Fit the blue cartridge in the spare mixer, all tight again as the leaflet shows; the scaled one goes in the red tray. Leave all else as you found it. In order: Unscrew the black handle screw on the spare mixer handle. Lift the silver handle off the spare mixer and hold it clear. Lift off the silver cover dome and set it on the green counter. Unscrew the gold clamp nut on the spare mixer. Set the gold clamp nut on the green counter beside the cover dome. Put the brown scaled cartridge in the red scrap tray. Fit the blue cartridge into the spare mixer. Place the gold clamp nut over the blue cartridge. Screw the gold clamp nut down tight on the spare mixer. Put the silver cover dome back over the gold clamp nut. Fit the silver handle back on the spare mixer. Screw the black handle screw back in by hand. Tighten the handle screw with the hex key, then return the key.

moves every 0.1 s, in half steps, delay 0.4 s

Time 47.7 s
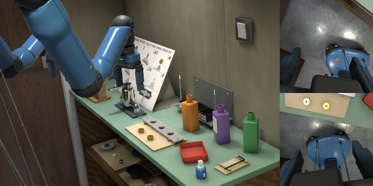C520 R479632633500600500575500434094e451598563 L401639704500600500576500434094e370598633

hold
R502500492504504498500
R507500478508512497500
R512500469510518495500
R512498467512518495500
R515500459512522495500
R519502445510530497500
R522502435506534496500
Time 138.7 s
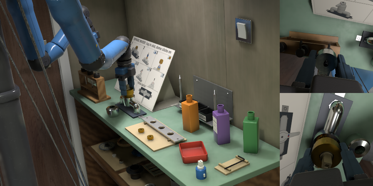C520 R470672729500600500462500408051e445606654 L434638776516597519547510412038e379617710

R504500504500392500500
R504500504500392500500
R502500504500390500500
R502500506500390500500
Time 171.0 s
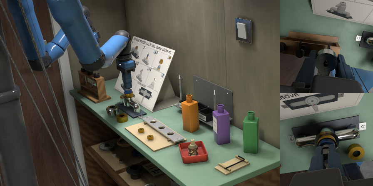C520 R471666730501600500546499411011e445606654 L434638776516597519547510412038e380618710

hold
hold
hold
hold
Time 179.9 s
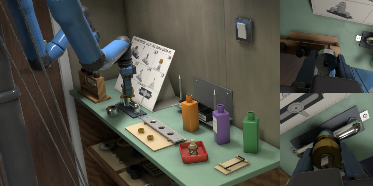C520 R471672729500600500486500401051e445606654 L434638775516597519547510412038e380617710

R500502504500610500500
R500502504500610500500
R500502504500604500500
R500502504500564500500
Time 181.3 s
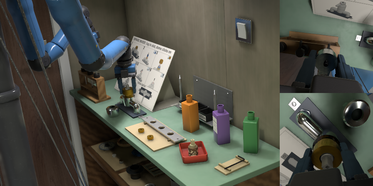C520 R471672729500600500400500510056e445606654 L434638775516597519547510412038e380617710

R498498500500454500500
R498498498500414500500
R500500498500394500500
R500500500500390500500
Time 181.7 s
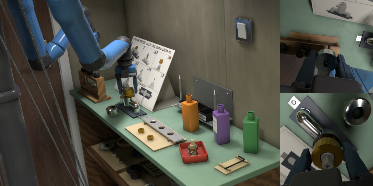C520 R471673730500600500400500503061e445606654 L434638776516597519547510412038e380617710

R500500500500390500500
R500500500500390500500
R500500500500392500500
R500498500500392500500
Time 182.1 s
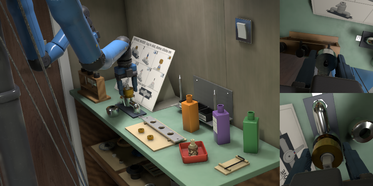C520 R471673729500600500421500439061e445606654 L434638776516597519547510412038e380617710

R500498500500390500500
R500500500500390500500
R500500500500390500500
R500500500498392500500
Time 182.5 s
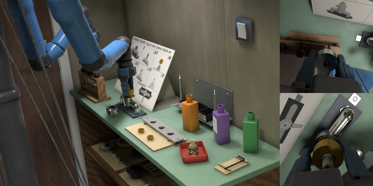C520 R471673729500600500492500400061e445606654 L434638776516597519547510412038e380617710

R500500498498392500500
R498498500500390500500
R498498500500390500500
R500500500500390500500
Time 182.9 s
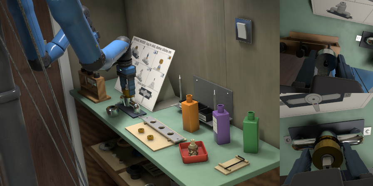C520 R471673730500600500568500427061e445606654 L434638776516597519547510412038e380617710

R500500498500390500500
R500500500500390500500
R500500500500392500500
R500498500500392500500
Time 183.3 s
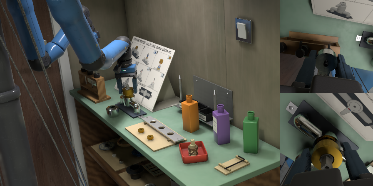C520 R471673730500600500600500501061e445606654 L434638776516597519547510412038e380617710

R500498498500390500500
R500500500500390500500
R500500500500390500500
R500500500500390500500
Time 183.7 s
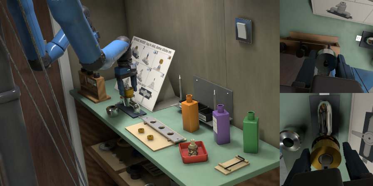C520 R471672729500600500558500581061e445606654 L434638776516597519547510412038e380617710

R500500500500390500500
R500498500500392500500
R500498500500392500500
R498500498500398500500
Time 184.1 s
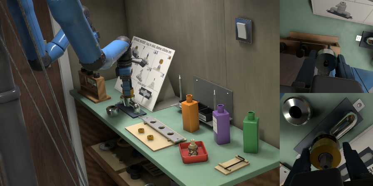C520 R471673729500600500489500599061e445606654 L434638776516597519547510412038e380617710

R498500498500436500500
R500500500
hold
R500498500502500500460
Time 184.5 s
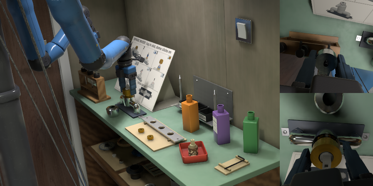C520 R471673729500600500417500556061e445606654 L434638776516597519547510412038e380617710

R500498500500500500460
R500500498500500500460
hold
R500500500500500500460
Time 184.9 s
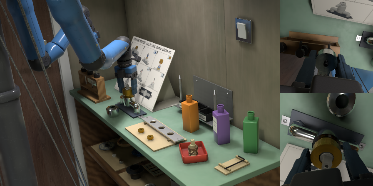C520 R471672729500600500415500553061e445606654 L434638776516597519547510412038e380617710

R500500500500500500490
R500500500500508500490
R500500500500546500490
R500500500500588500500
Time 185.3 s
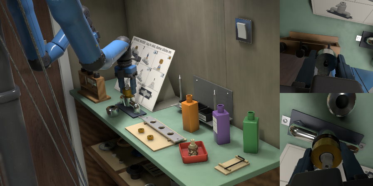C520 R471673729500600500415500553051e445606654 L434638776516597519547510412038e380617710

R500500500500606500500
R500500500500608500500
R498500502500610500500
R498500502500610500500
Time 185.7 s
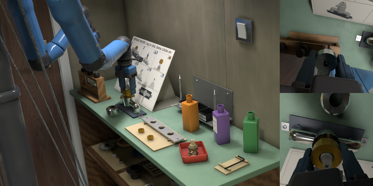C520 R471673729500600500438500578051e445606654 L434638776516597519547510412038e380617710

R498500502500610500500
R498498502500610500500
R500498504500610500500
R500498504500610500500
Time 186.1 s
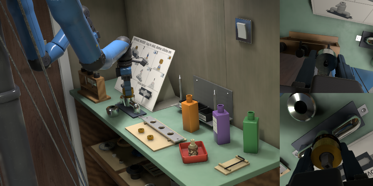C520 R471673729500600500516500599051e445606654 L434638776516597519547510412038e380617710

R500498504500610500500
R500498504500610500500
R500498506500608500500 L500500502
R500498506500608500500
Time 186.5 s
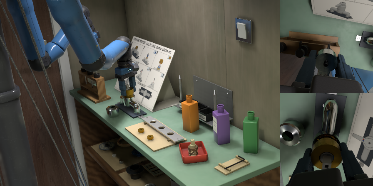C520 R471673729500600500589500546051e445606654 L434638775516597519547510412038e380617710

R502498506500610500500
R502498506500610500500
R502498506500610500500
R504498504500610500500
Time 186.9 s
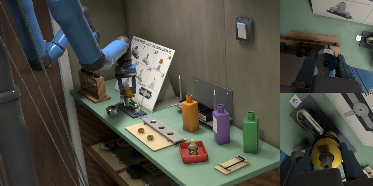C520 R471673729500600500597500475051e445606654 L434638776516597519547510412038e380617710

R504498504500610500500
R504498504500610500500
R504498504500610500500
R504498504500610500500
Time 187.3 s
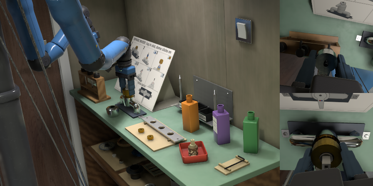C520 R470673729500600500547500412051e445606654 L434638776516597519547510412038e380617710

R504498502500610500500
R504498502500610500500
R504498502500610500500
R504498500500610500500
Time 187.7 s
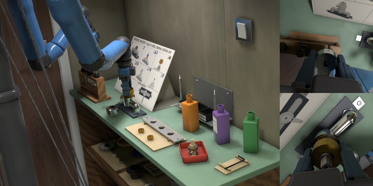C520 R470673729500600500466500406051e445606654 L434638776516597519547510412038e380617710

R502498500500610500500
R502496500500602500500
R502496500500562500500
R502496500500522500500
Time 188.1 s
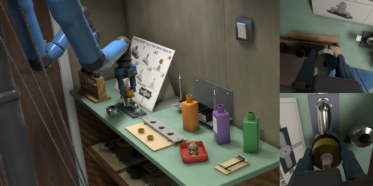C520 R471673729500600500408500462051e445606654 L434638776516597519547510412038e380617710

hold
hold
R502496500500500500510
hold
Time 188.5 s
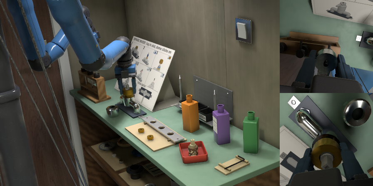C520 R471673729500600500401500510051e445606654 L434638776516597519547510412038e380617710

hold
hold
R498500498500492500500
R498500498500454500500
R498500500500412500500
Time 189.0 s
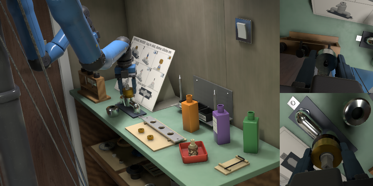C520 R471672730500600500401500510061e445606654 L434638776516597519547510412038e380617710

R500500500500394500500
R500500500500392500500
R500500500500390500500
R500500500500390500500
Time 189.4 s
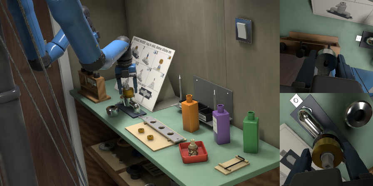C520 R471672729500600500403500476061e445606654 L434638776516597519547510412038e380617710

R500500500500390500500
R500498500500390500500
R500498498500390500500
R500500498500392500500
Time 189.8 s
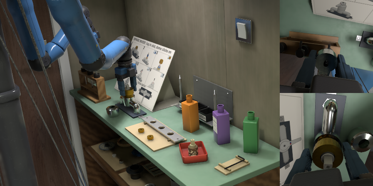C520 R471673730500600500443500418061e445606654 L434638776516597519547510412038e380617710

R500500500500392500500
R500500500500390500500
R500498500500390498500
R498500500500390498500
